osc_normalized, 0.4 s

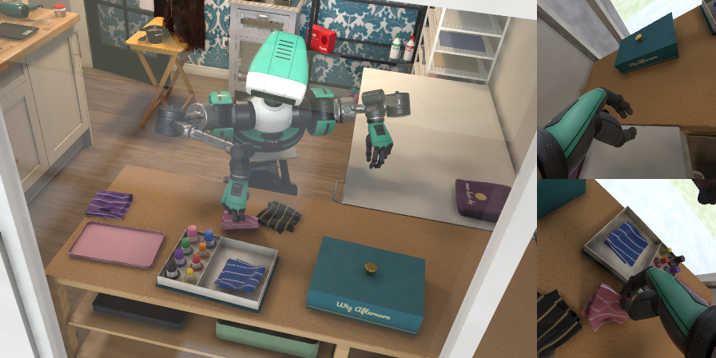R 610 -200 897, -29 12 -95, 87 -39 -31, 0, tips 16 43 122, 23 56 124, 7 56 124, -10 43 56, -22 42 51. L 492 278 990, -1 -1 -100, -100 -8 1, 24, tips 15 -27 124, 24 -66 125, 6 -66 125, -10 -40 66, -22 -39 59. Base. Camera 1880 -451 1993, -78 20 -59, 20 98 7

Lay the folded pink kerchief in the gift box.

[0.179, 0.122, 0.052, 0.002, -0.007, -0.052, 1.00, 0.000, 0.000, 0.000, 0.000, 0.000, 0.000, 0.000, 0.000, 0.000, 0.000, 0.000, 0.000, 0.000, 0.000, 0.000, 0.000, 0.000, 0.000, 0.000, 0.000, 0.000, 0.49, 0.000, 0.000, 0.000, 0.000, 0.000, 0.000, 0.000, 0.000, 0.000, 0.000, 0.000, 0.000, 0.000, 0.000, 0.000, 0.000, 0.000, 0.000]
